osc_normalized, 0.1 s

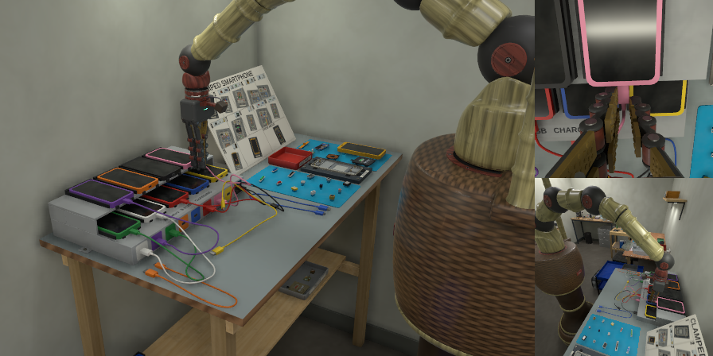R 797 -100 116, -1 -1 -100, 0 -100 1, 11. Base. Camera -38 994 662, 45 -80 -40, -87 -50 1

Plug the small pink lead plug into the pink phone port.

[0.000, 0.000, 0.000, 0.000, 0.000, 0.000, 0.60, 0.000, 0.000, 0.000]
